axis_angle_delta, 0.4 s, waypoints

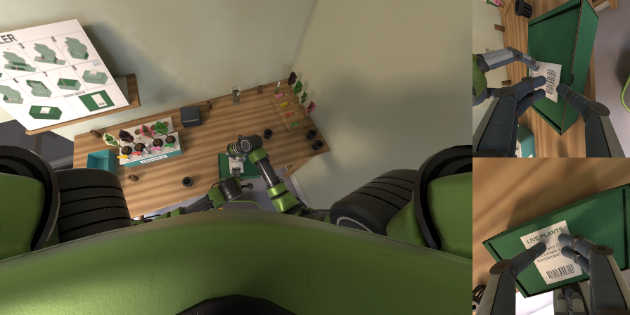R 405 -2 85, 5 -3 -100, -19 -98 2, 20, tips 0 -16 143, 12 19 145, -12 22 144. L 306 -6 103, 74 -10 -67, -68 -6 -73, 16, tips 0 17 146, 12 -16 147, -12 -16 147. Base. Head 0 69. Camera 85 -1 910, 36 0 -93, 0 -100 0

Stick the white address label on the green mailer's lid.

right position: 0.0 0.1 -0.8; rotation: 0.77 -0.50 -0.40 0.3; gripper: 2.8; thumb: 0.0 -0.7 0.2; index: 0.0 0.4 0.1; middle: 0.0 0.0 0.2
left position: -0.7 0.0 -0.1; rotation: -0.40 0.91 -0.09 0.2; gripper: 1.5; thumb: 0.0 0.0 0.0; index: 0.0 0.0 0.0; middle: 0.0 0.0 0.0
base: 0.0 0.0 0.0
